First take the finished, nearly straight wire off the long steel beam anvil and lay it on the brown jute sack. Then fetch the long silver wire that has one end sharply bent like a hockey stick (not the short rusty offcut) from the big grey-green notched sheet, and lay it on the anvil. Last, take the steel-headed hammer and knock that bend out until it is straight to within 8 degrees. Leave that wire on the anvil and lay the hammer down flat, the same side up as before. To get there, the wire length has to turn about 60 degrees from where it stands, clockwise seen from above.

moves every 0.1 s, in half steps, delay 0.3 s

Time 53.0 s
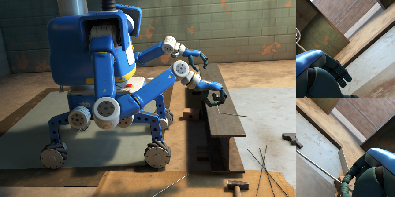C520 R563620547527596498596473490000t518539606i519552608m507545563e456605512 L567615684537593499407537502028t515475625i521432625m504432625e461608729

hold
hold
hold
R501500518500496500500 B500500500
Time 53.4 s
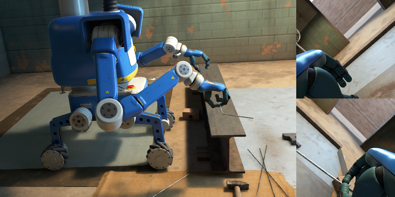C520 R565620545527596498596473490000t518539606i519552608m507545563e458605510 L568615682538593499407538501028t515475625i521432625m504432625e462608727

R503500540500490500500
R509500571500480500500
R512498595498474502500
R513498614498470502500
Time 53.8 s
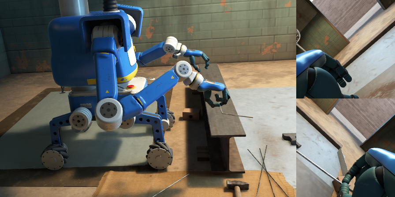C520 R565620546527596498596473491000t518539606i519552608m507545563e458605510 L568615682538593499407538501028t515475625i521432625m504432625e462608727

R514498619500468502500
R515500623500466502500
R517500621500468502500
R515502623498468502500
